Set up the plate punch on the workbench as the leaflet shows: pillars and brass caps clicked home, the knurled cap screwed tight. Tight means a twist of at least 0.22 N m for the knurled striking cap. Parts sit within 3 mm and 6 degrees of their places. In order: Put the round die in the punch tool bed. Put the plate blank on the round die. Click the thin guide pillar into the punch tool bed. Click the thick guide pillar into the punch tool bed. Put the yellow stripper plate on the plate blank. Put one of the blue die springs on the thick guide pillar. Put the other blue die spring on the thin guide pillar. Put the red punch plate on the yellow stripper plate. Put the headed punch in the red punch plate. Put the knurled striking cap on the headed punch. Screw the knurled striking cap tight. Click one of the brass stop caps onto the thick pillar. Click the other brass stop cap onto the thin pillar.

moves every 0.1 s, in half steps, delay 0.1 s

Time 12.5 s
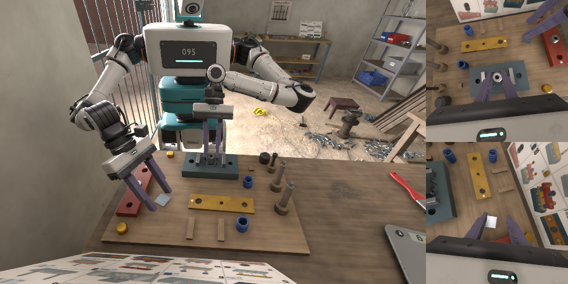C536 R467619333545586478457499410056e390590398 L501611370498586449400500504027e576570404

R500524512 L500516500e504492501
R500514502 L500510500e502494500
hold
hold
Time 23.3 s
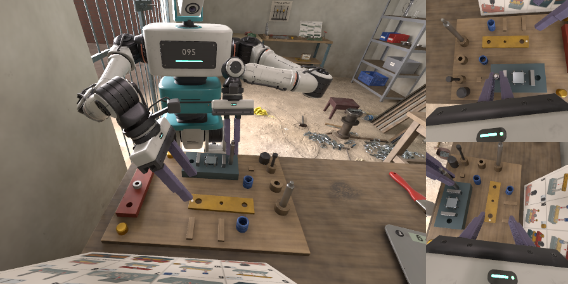C536 R489600329548587497494500400070e411572383 L518606370504590456400500491015e589559411

hold
L500498500500500500500
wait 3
L500500500500500500515
hold
hold
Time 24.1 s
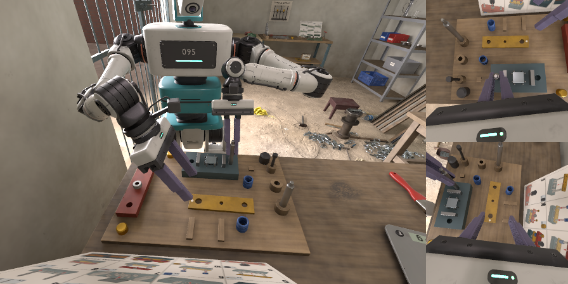C536 R489600330548587497494500400070e411572383 L518606370504590456400500491015e589559411

hold
L500496502
L500484502502500500500
L500466502504502501500
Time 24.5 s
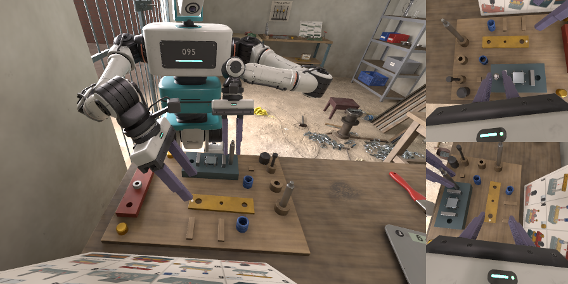C536 R489600330548587497494500400070e411572383 L519606370504590456400500491030e589559411

L500444502
L505426497e499442494
L517420483e508434501
L533432463498498500509e512454512
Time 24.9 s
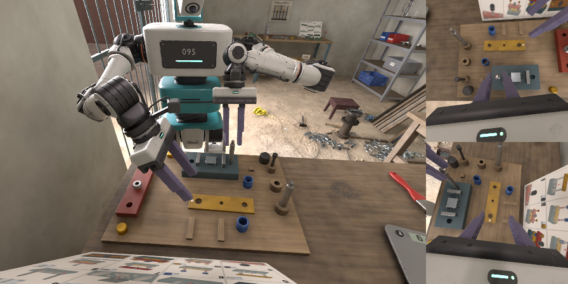C536 R489600330548587497494500400070e411572383 L519595370503590458400500492030e589551410

L548466443
L561494429498500500500
L567510426
L565514426
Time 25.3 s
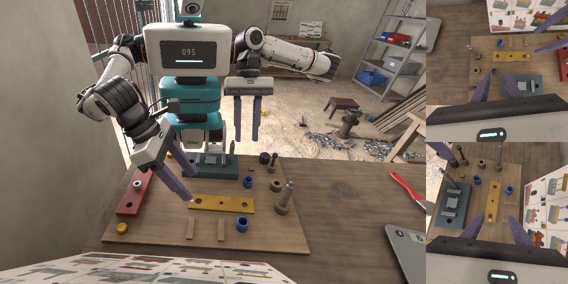C536 R489600330548587497494500400070e411572383 L528586358504590457400500491039e593546414

L565514426496500499500
L565516426
L565520426496500499500
L558530433
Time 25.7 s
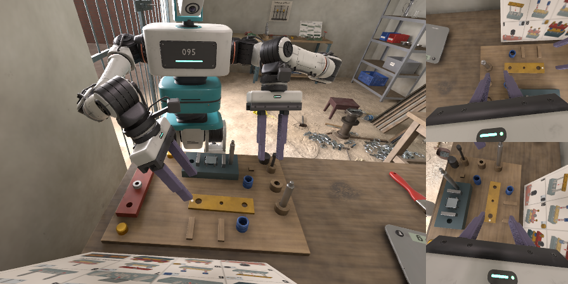C536 R489600330548587497494500400070e411572383 L543589342504590456400500491039e596549418

L547554447
L533570463496500499500
L515568482
L503554496
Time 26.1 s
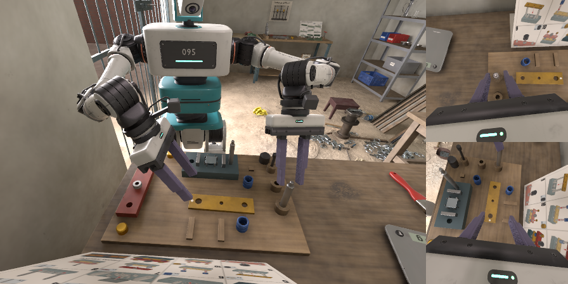C536 R489600330548587497494500400070e411572383 L553599330504589455400500492039e596553419

L498536500
L498522500
L500512500
L500504502
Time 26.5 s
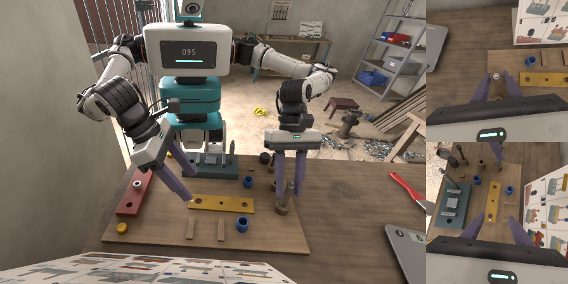C536 R489600330548587497494500400070e411572383 L554608330504589454400500492039e597557419

hold
L500500500500500500470
hold
hold
hold
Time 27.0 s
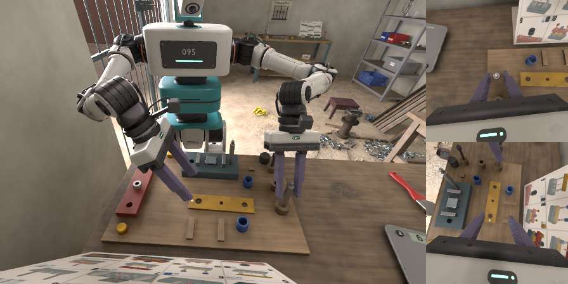C536 R489600330548587497494500400070e411572383 L554608330504589454400500492039e597557420

hold
hold
hold
hold
L500486500
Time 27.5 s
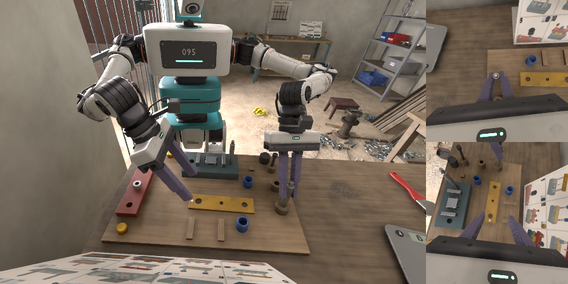C536 R489600330548587497494500400070e411572383 L554608330504589454400500492018e597557420

L500472500e499484496
L498454500e501474496
L493444503500502500500
L471442517500506500500
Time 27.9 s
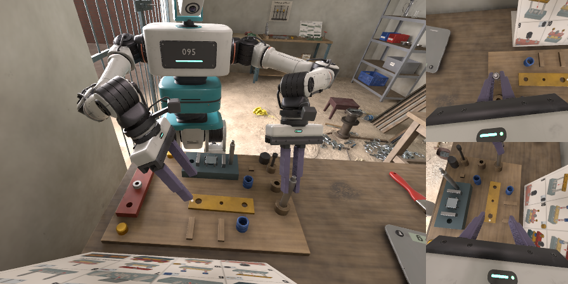C536 R489600330548587497494500400070e411572383 L553602330504589454400500492018e597554419

L446448531500510500500
L426466544500512500500
L414482552500512500500
L408490553500512500500
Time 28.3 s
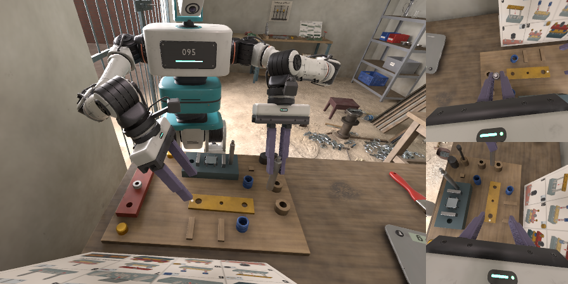C536 R489600330548587497494500400070e411572383 L541593337500589454400500499018e596550417

L408490553500510500500
L410490556500510500500
L410490556502512500500
L408490553502512500500
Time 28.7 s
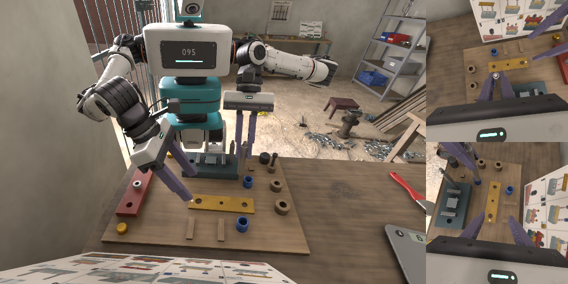C536 R489600330548587497494500400070e411572383 L521591350497589454400501507018e590550411

L408490553500512500500
L410492554500512500500
L410492554500510502500e442484460
L410498554500512502500
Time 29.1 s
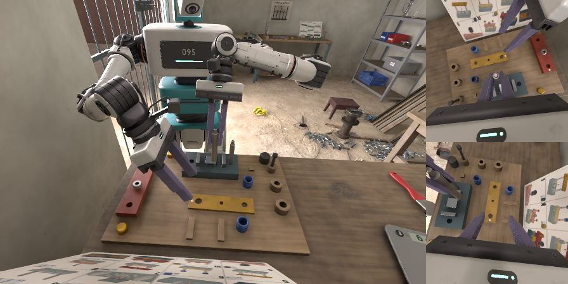C536 R489600330548587497494500400070e411572383 L501589361493589455401501516018e579548402

L416510551500512500500
L439534538502512500500
L464552522502510500500
R502500500 L484548510
